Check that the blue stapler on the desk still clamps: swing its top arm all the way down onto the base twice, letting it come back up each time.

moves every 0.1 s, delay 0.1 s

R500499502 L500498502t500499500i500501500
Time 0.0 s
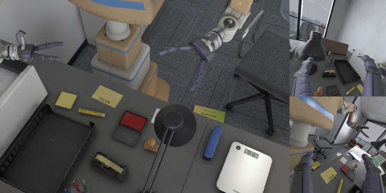C558 R414726451599507511513457411126t500426646i500574647e350689497 L527688397426507433436462566126t500575646i500426647e588634466

L505503501501497499500t500488500i500512500
L513509500503492496500i500512500
L522517498505488494500t500489500i500511500
L530524497507485493500t500493500i500511500
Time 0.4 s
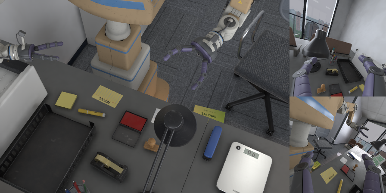C558 R414726451599507511513457411126t500426646i500574647e350689497 L531691396432512428430462560109t500563646i500437647e588633466

L534530496508484492500t500494500i500511500
L536533496508483492500t500495500i500511500
L536537496507483492500t500494500i500511500
L535539497507483492500t500493500i500511500
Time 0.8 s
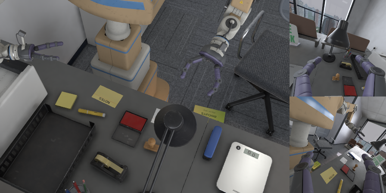C558 R414726451599507511513457411126t500426646i500574647e350689497 L546705394453527416414465537089t500556646i500450647e588634466

L532541497508483492500t500492500i500511500
L529542497508483492500t500492500i500512500
L527544497507483492500t500492500i500512500
L525545497507483492500t500492500i500512500e505532486
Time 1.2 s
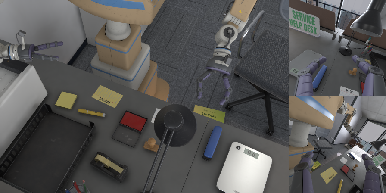C558 R414726451599507511513457411126t500426646i500574647e350689497 L561725392478541411404473511066t500546646i500463647e592644462

L521547497508483492500t500493500i500512500e503536486
L518549497508483492500t500489500i500513500
L514548496508483492500t500488500i500513500
L510547496508483492500t500488499i500513499
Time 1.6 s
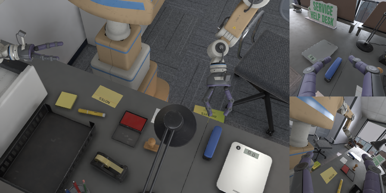C558 R414726451599507511513457411126t500426646i500574647e350689497 L571746389505551414402484485040t500535647i500478647e594659458

L506541497507484492500t500487499i500506499
L503534498506485493500t500487500i500506500
L500523499505489495500t500488500
L499513500503493497500t500499500i500503500
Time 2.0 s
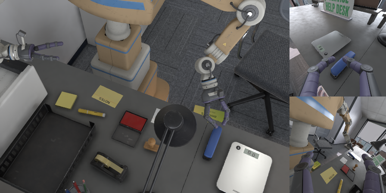C558 R414726451599507511513457411126t500426646i500574647e350689497 L574764388529557423407497463015t500518646i500487647e593678456

L499506501502496498500t500493497i500514494
Lt500496500i500501500
Lt500493498i500508497
Lt500489496i500514493
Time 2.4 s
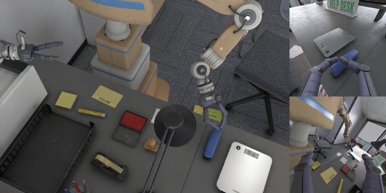C558 R414726451599507511513457411126t500426646i500574647e350689497 L575767387534559427409500458001t500512645i500494645e592683455

Lt500500501i500495502
hold
hold
L499497503
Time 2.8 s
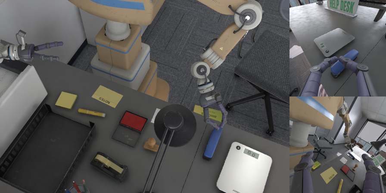C558 R414726451599507511513457411126t500426646i500574647e350689497 L575767387534559427409500458003t500511646i500491646e592683455

L499497504
hold
hold
hold
L499504503
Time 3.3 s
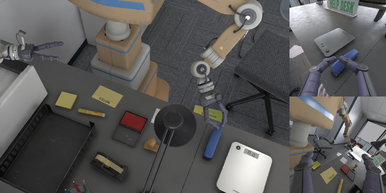C558 R414726451599507511513457411126t500426646i500574647e350689497 L574766388534559427409500458005t500511646i500490647e592683455

L499510504
L500513505
L499513505
L499513503
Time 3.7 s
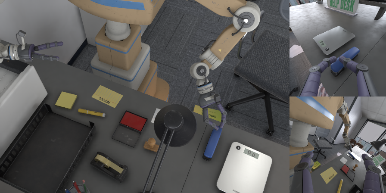C558 R414726451599507511513457411126t500426646i500574647e350689497 L575771389534559427409500458005t500511646i500490647e591688456

L500513502
L500513503
L500512504
L501512504
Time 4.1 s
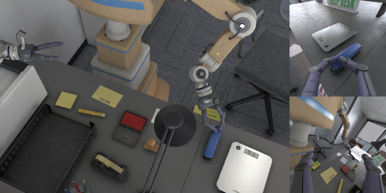C558 R414726451599507511513457411126t500426646i500574647e350689497 L574776389534558426409500458004t500510645i500490647e590692456

L501513504
L501512504
L501512504t500503502
hold
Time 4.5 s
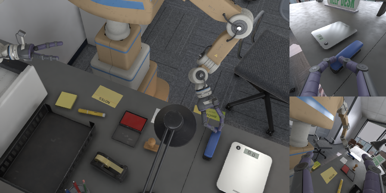C558 R413726451599507511513457411126t500426646i500574647e350689497 L575780390534558426409499458003t500509645i500490647e588696456

Lt500504503
R502498500 Lt500505503
hold
Lt500507503i500499500
L501503503
L500496502t500508504
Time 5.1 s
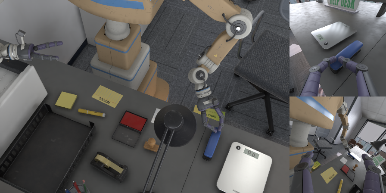C558 R413726451599507511513457411126t500426646i500574647e351689497 L575780390534557425409499458003t500509645i500489647e588696456

L498488500t500507503
L498483499
L498483500t500506502
L499485500t500501500
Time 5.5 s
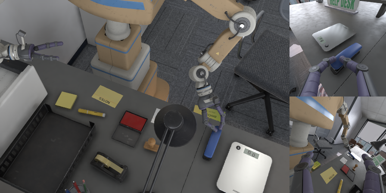C558 R414726451599507511513457411126t500426646i500574647e350689497 L574775390534558426409500458009t500514648i500489647e590691456

L499489501t500496498
L499496502
L500504501
L500511501
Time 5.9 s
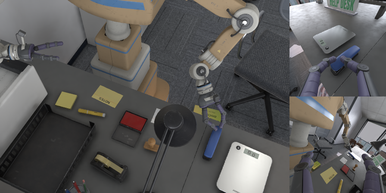C558 R414726451599507511513457411126t500426646i500574647e350689497 L574772389534559427409500458007t500513646i500489647e591689456

L500514503
L501514504
L501514505
L501516505
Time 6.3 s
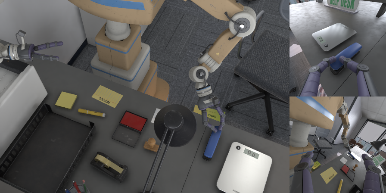C558 R414726451599507511513457411126t500426646i500574647e350689497 L575777390534558426409500458006t500511646i500489647e589694456

L501515504
L501514504
hold
hold
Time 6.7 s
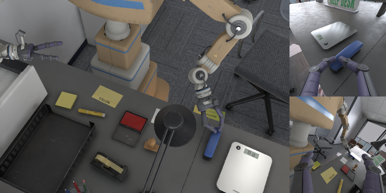C558 R413726451599507511513457411126t500426646i500574647e350689497 L574780390534557425409498458004t500510644i500489647e588696456

L501505504t500503503
L501497503t500504503
L500488500
L499482499t500504502
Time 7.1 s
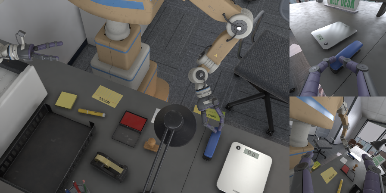C558 R414726451599507511513457411126t500426646i500574647e351689497 L574779390534558426409499458005t500511646i500489647e589695456

L499480500
L499481501t500501500
L500486502t500498499
hold
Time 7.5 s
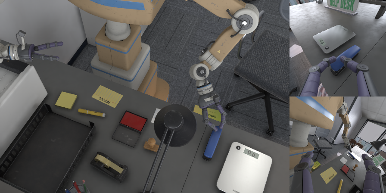C558 R414726451599507511513457411126t500426646i500574647e350689497 L574771389534559427409500458009t500514647i500489647e591688456

hold
hold
hold
Le498497495
hold
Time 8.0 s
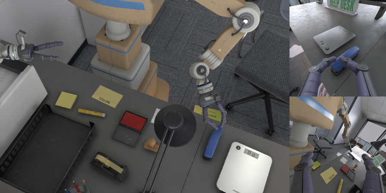C558 R414726451599507511513457411126t500426646i500574647e350689497 L574770389534559427409500458007t500512647i500489647e591687455

L499498501e498496495
Le498497495
hold
Le498496495
